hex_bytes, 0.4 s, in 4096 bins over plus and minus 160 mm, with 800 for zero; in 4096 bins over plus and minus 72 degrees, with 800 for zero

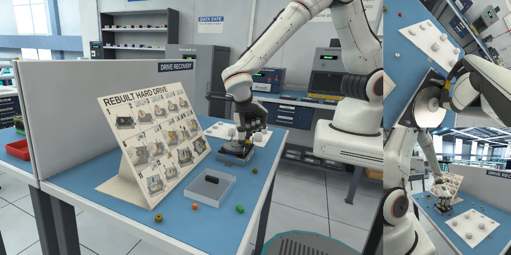R 233 328 849, 15 99 -8, 49 -1 87, 19, tips 24 39 155, 24 93 157, 9 64 89, -14 61 79, -32 59 72. Base. Camera 369, 1 31 95, 100 -4 0

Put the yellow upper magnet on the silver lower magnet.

800800800800800800D997FD79F81A7F386181D800800800800800800800800800800800800
